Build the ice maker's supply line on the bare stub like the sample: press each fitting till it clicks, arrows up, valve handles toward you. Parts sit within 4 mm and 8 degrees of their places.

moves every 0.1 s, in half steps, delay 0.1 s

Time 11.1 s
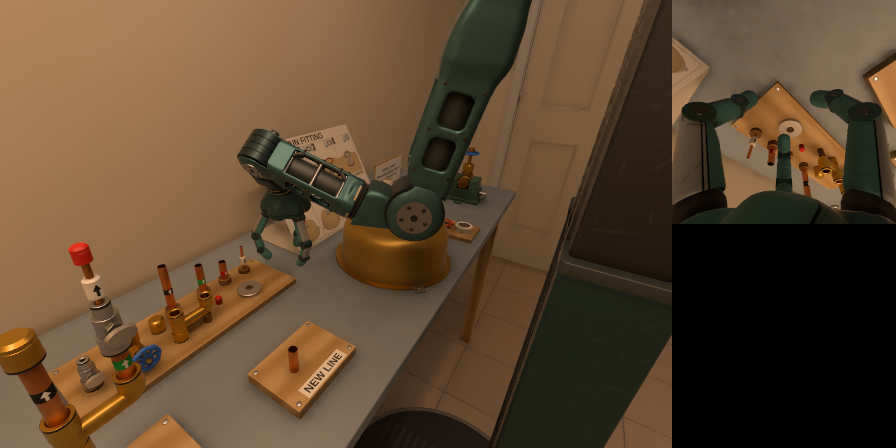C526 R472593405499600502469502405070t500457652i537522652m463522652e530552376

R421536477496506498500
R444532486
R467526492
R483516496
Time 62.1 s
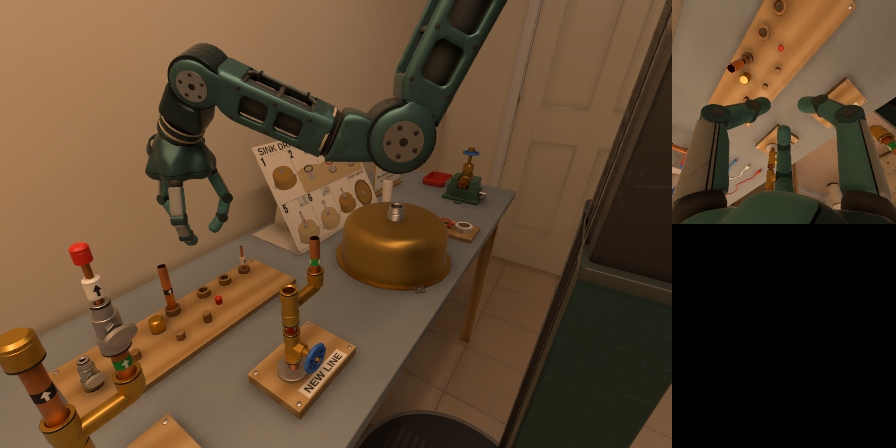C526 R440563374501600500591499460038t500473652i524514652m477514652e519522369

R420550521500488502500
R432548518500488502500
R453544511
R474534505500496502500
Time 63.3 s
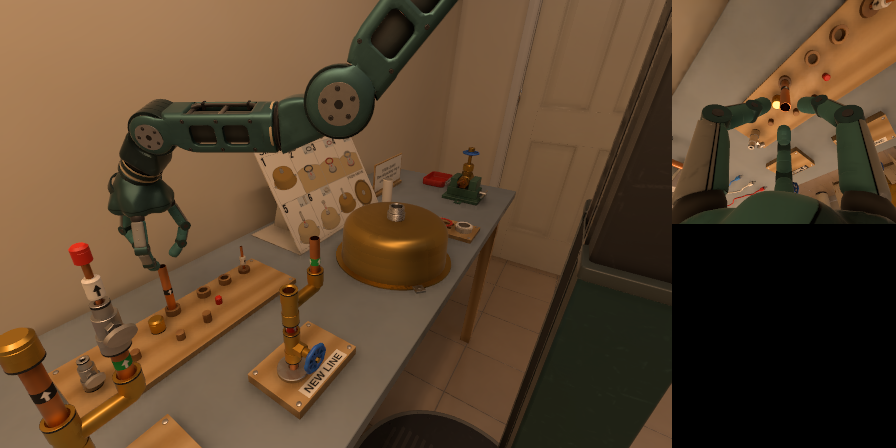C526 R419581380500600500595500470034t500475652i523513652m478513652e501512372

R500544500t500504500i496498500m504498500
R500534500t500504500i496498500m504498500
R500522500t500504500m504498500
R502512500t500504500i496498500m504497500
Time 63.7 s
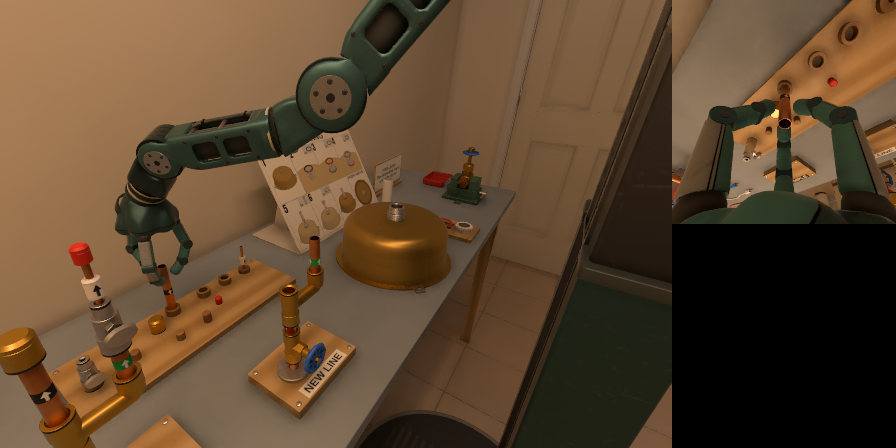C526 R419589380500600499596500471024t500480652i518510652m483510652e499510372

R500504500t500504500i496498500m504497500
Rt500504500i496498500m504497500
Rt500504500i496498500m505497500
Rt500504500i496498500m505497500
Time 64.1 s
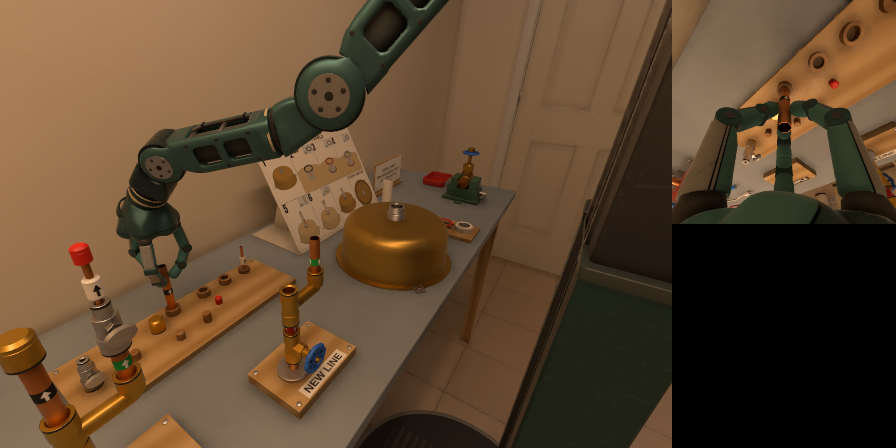C526 R419590380500600499596500471015t500484652i514508652m487507653e498509372

Rt500501500i499499500m502499499
Rt500508496i489493494m512493493
Rt500516490i479488485m521488484
Rt500521487i473484480m527484479
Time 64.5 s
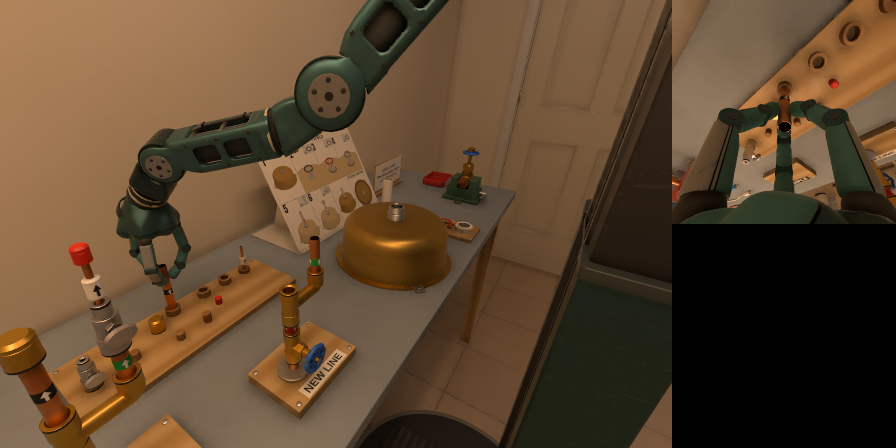C526 R419590380500600499596500471011t500486652i513507652m489506653e498509372

Rm526485480
R500494500i474485481
R500488500
R500482500m525486481
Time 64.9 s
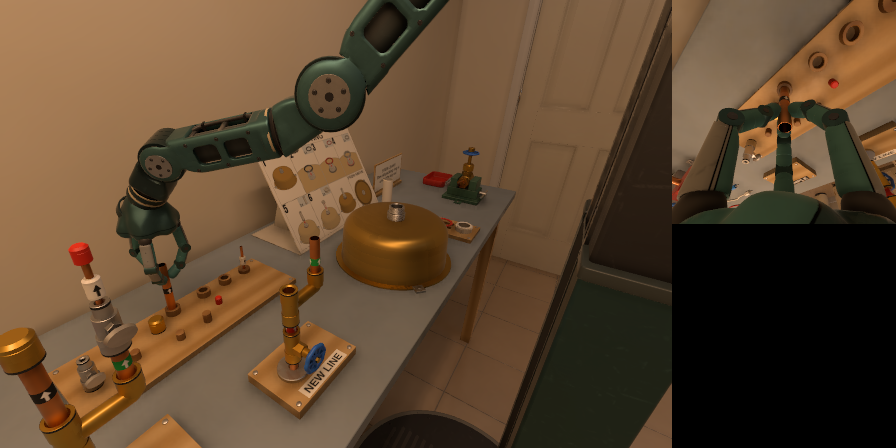C526 R419589380500600499596500471009t500487651i512507652m490506652e498509372

R502474500
R513462494
R526450485
R543444475
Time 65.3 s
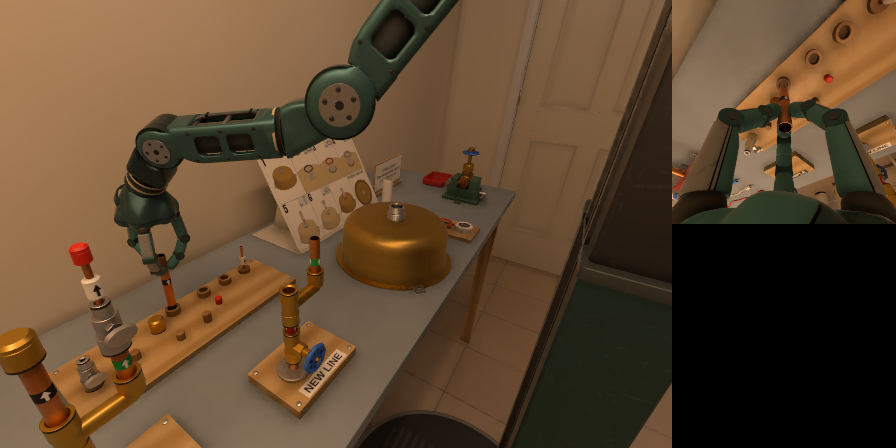C526 R421583379499600499596500471009t500487651i512507652m490506652e501512372

R557440469
R568438464
R576438459
R580438457
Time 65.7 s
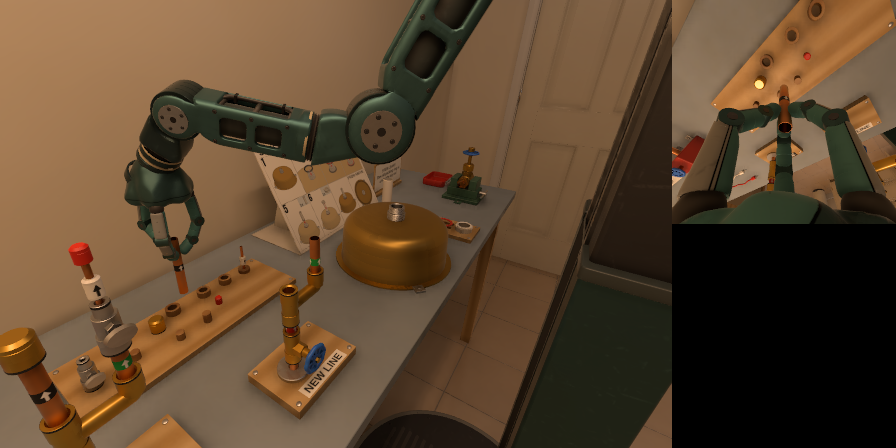C526 R433571373499600500596501471009t500487651i512507652m490506652e514519370

R582440457
R583442454
R585444454
R587444452
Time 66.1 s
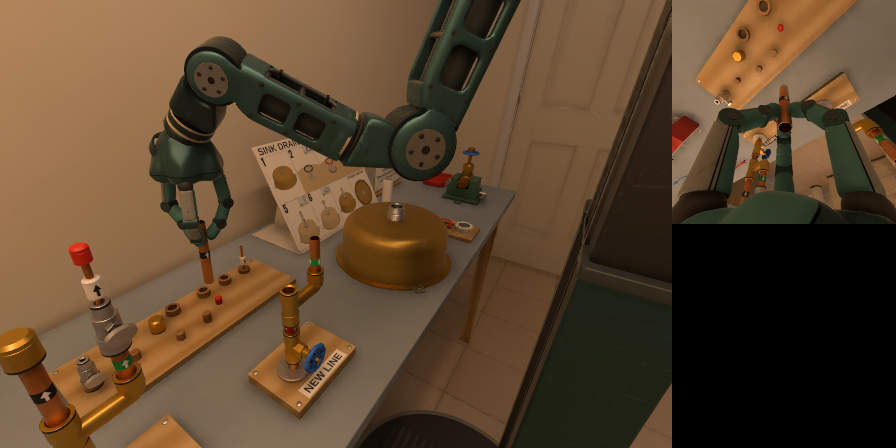C526 R450558364499600499596501471009t500487651i512507652m490506652e527524367

R587446452
R587448452
R585452454
R581460455
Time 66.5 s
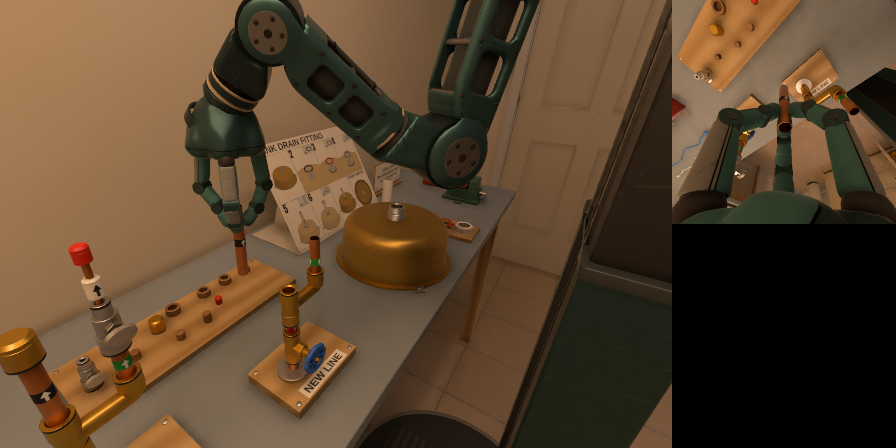C526 R468547354499600499596501471009t500487651i512507652m490506652e537527366

R574470459
R557486467
R538500478
R519506488
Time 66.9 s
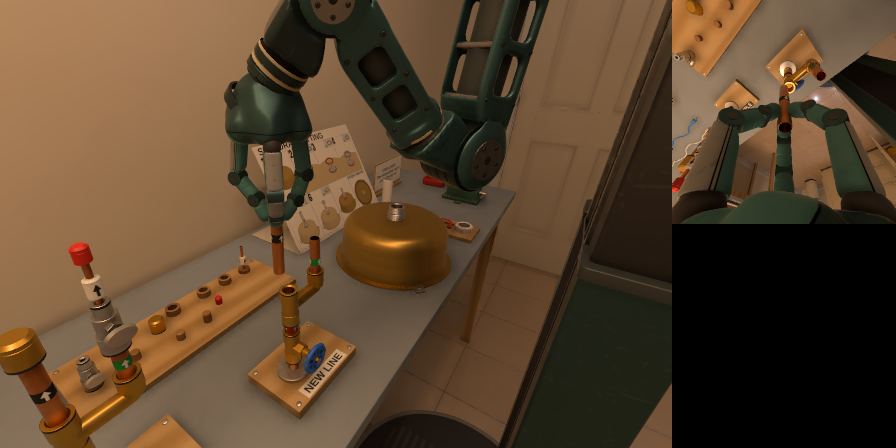C526 R482542346499600500596501471009t500487651i512507652m490506652e543528365

hold
hold
R500500500
hold
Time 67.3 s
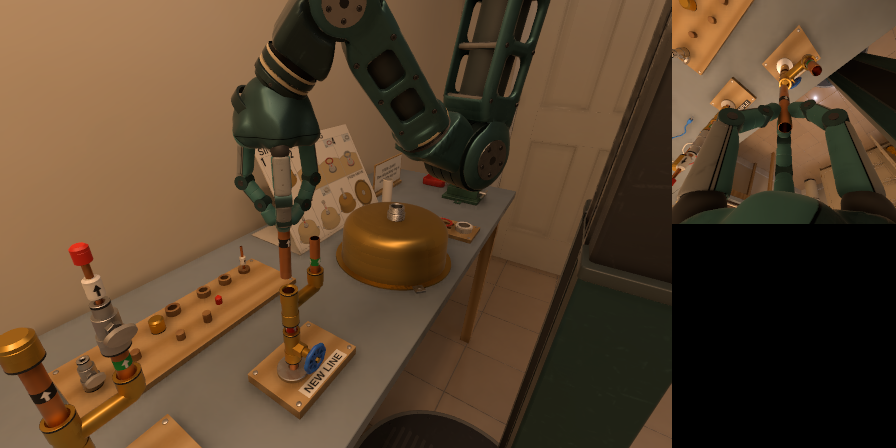C526 R483543345500600499596500471009t500487651i512507652m490506652e544528366

hold
R502510500502500498500
R502520498
R502524498
R500524500
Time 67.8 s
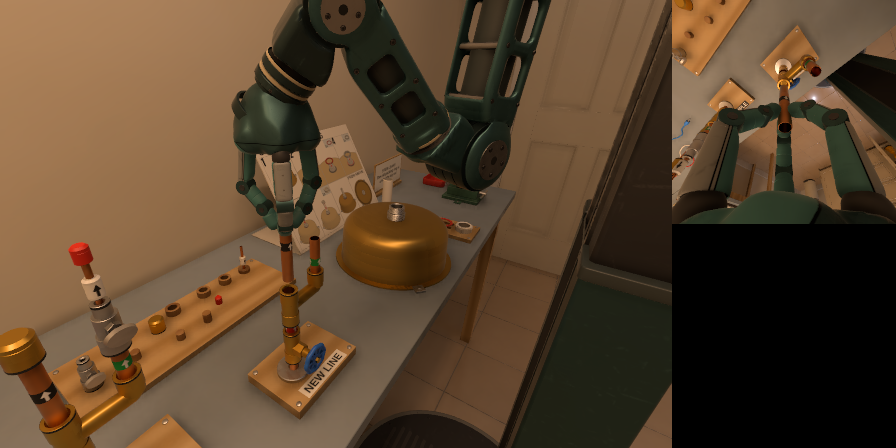C526 R484545345501600500596499471009t500487651i512507652m490506652e545528366

R500524500
R502524500
R500522500
R500522500t500519489i474484480m525487482
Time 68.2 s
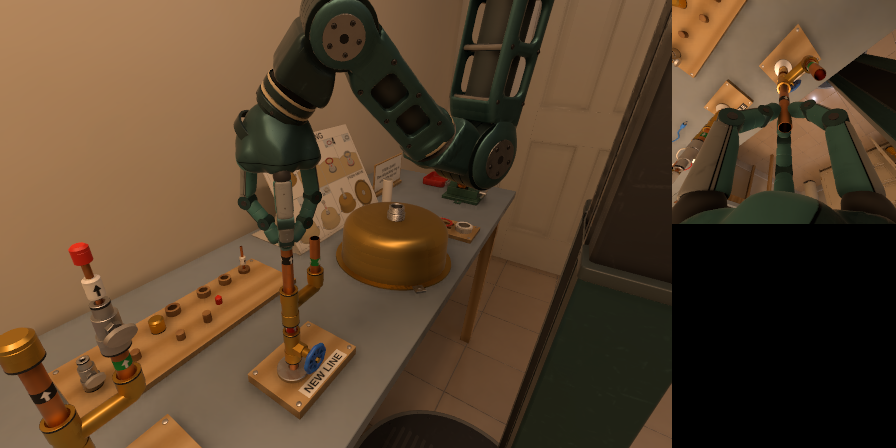C526 R484550345501600500596499471009t500487651i512507652m490506652e548528368

R500522500
R500520500
R500520500502500500500
R502524502502500498500
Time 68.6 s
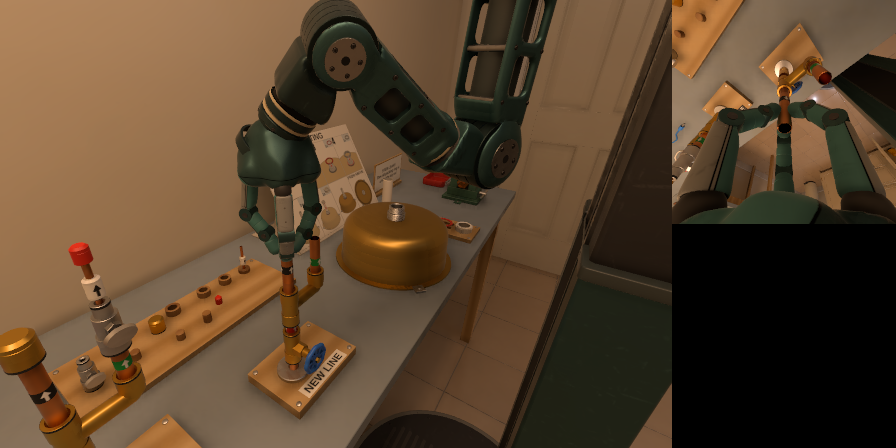C526 R483554345500600500596500471009t500487651i512507651m490506651e550528369

R502528500i475486482m525485481
R500528500
hold
R502526502
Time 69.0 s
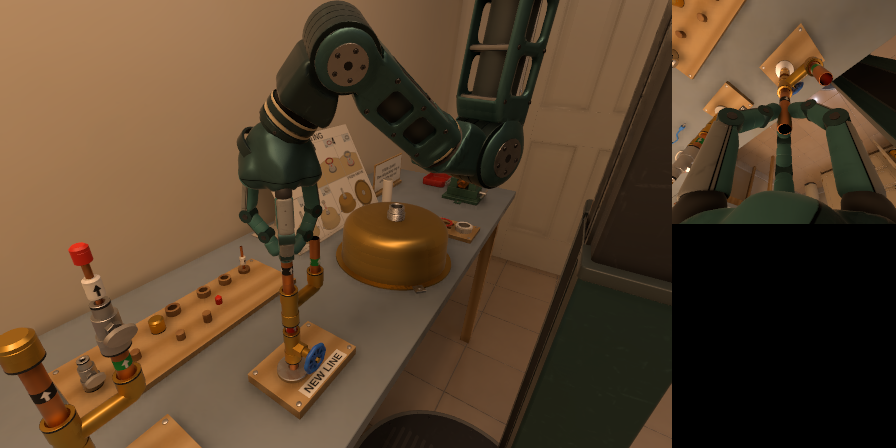C526 R483554345499600500596501471009t500488651i512507650m490506651e550528369

R502516502
R502508502
R500504500
R500502500
hold
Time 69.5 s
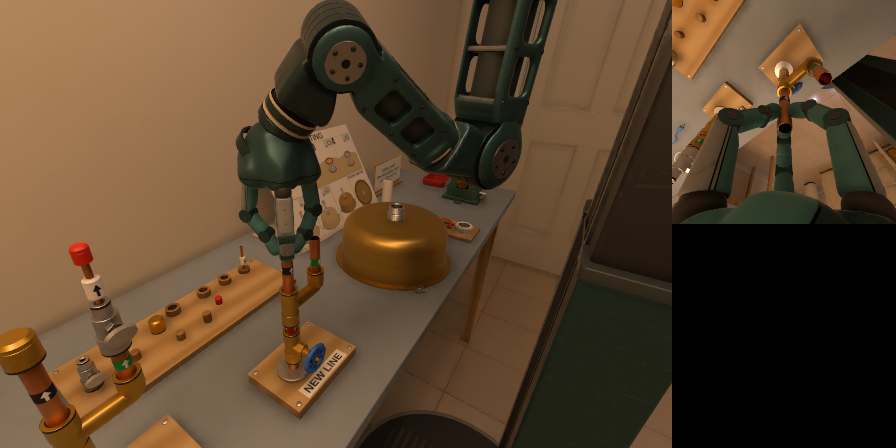C526 R483554345500600501596500471009t500487651i512507651m490506651e550528369

R502502502
hold
hold
R500502500t500515492i480489488m519489487
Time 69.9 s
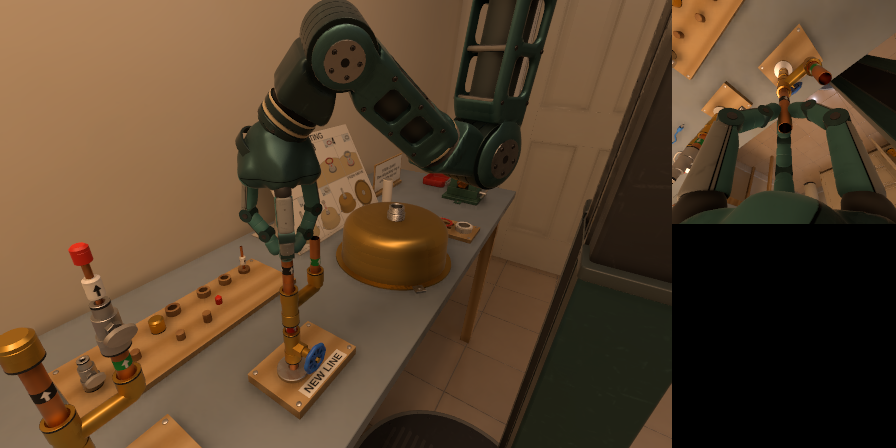C526 R484554345501600501596500471009t500487651i512507651m490506651e550528369

R500500500t500505498i493496497m507496497
Rt500499500i501500500m499500500
R500498500t500499500
R500492500t500498499i501501499m499501499
R500486500t500498499i501501499m499501499
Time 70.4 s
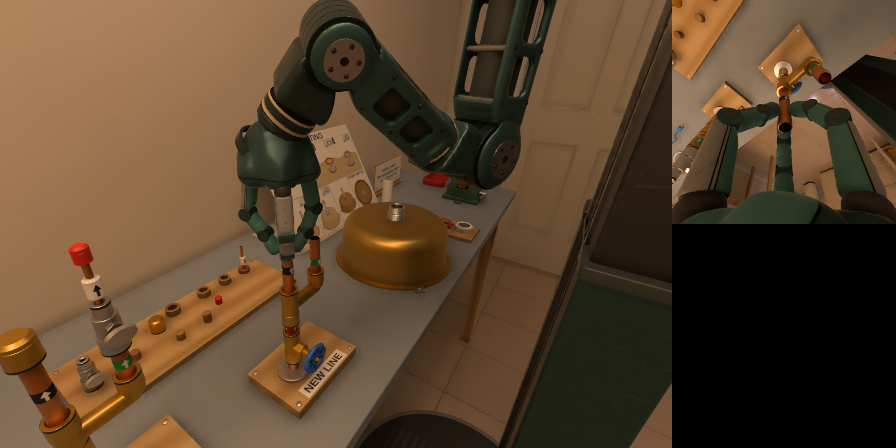C526 R484554345501600501596499471013t500485652i514508652m488507652e550528369

R500476500t500495500i505503500m494504500
R502470500t500490501i509505501m490506501
R500472500
R500478500500500502500t500494501i504502501m494504501
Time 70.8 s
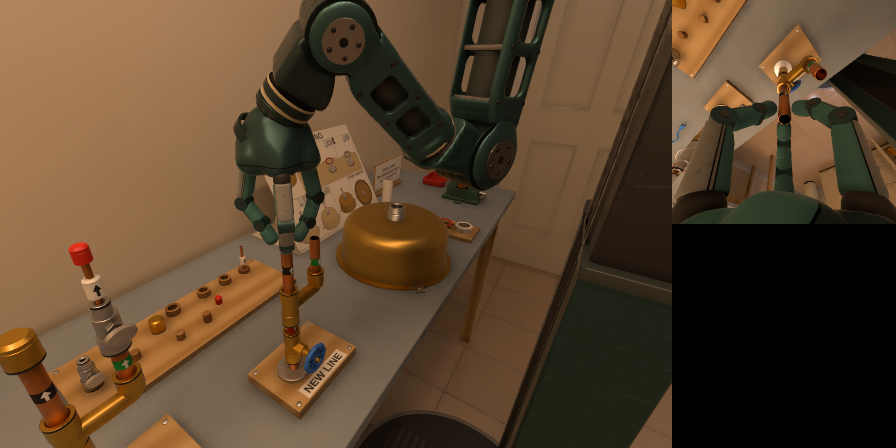C526 R484549345501600501596499471024t500479651i519511651m483510651e548528368

R500474500
R500464500
R500462500
R500470500498500500500
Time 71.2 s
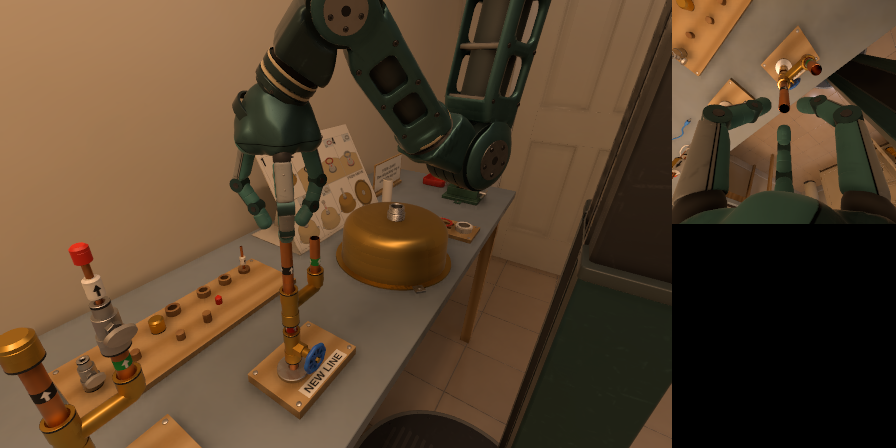C526 R484543345500600501596500471036t500474652i523513652m478513652e544528366

R500484500i501500500
hold
hold
hold
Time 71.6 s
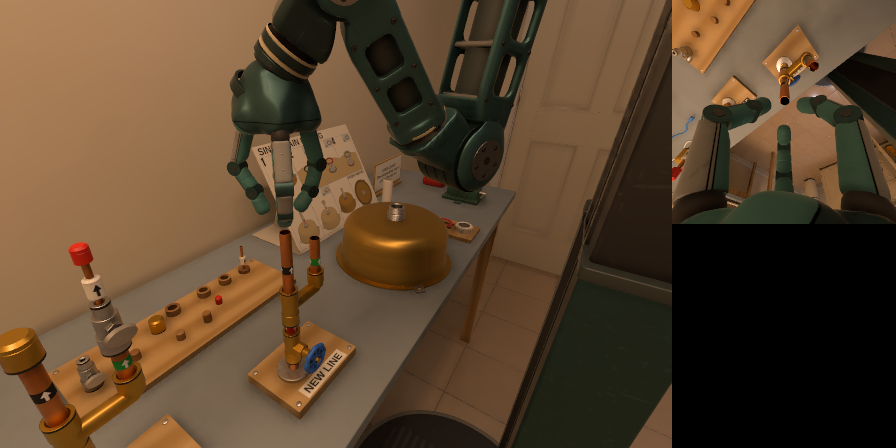C526 R484539345500600500596500471036t500474652i523513652m477513652e542527364

B504500500
R500500500 B516500500
B533500500
B546500501
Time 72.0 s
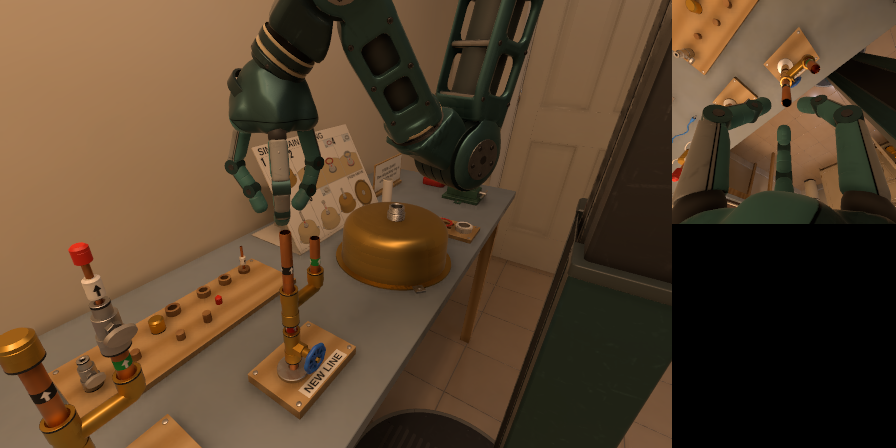C526 R482539346499600500596501471036t500474652i523513652m477513652e540527365

B551500501
B546500501
B534500500
B516500500
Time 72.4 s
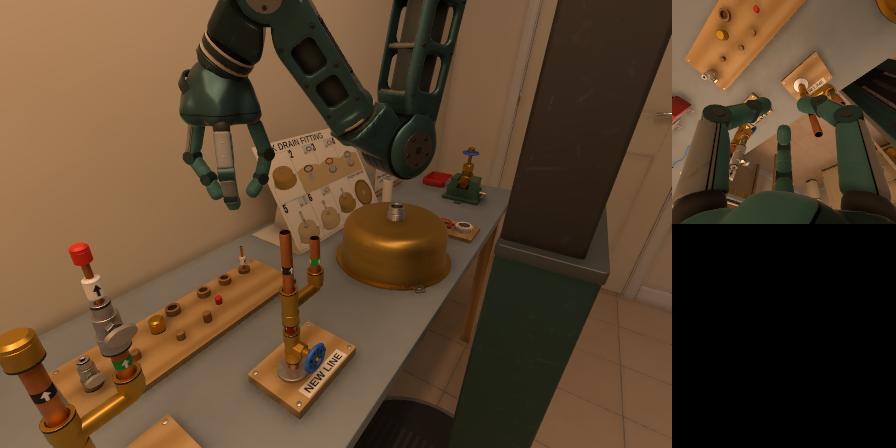C526 R463540359500600499596499471036t500474652i523513652m477513652e524527376

hold
hold
hold
hold
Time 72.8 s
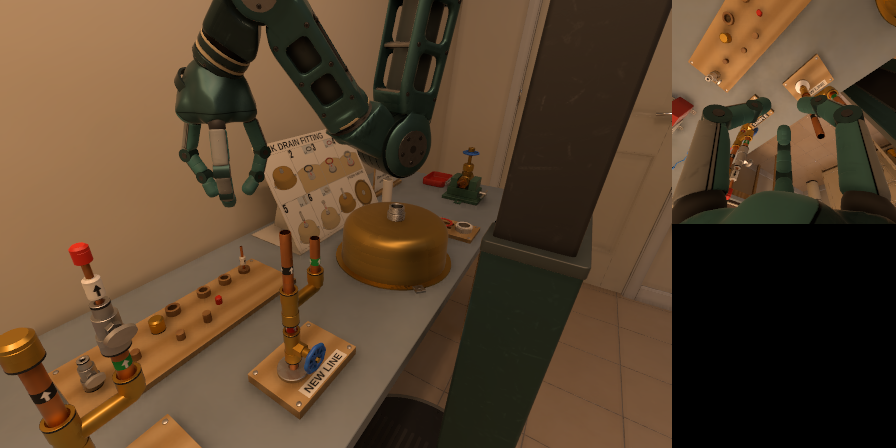C526 R464539359499600500596501471036t500474652i523513652m477513652e521527378

hold
hold
hold
R506498497
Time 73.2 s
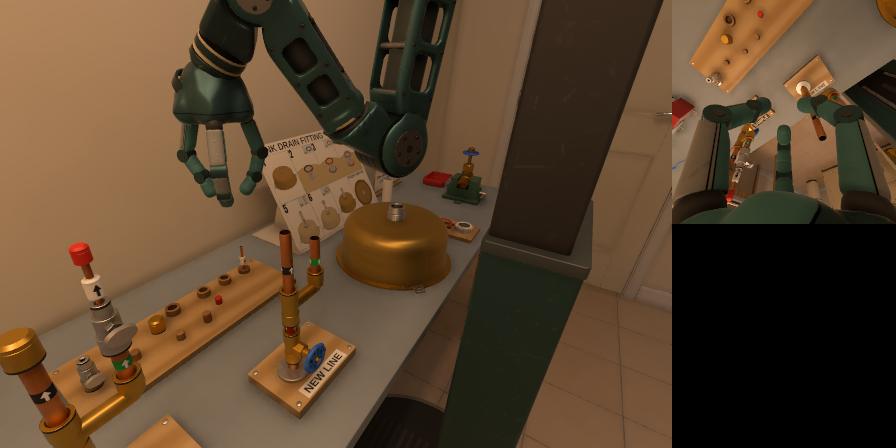C526 R462539360500600500596500471036t500474652i523513652m477513652e521527378

hold
hold
R496504502
R498516502e500516500
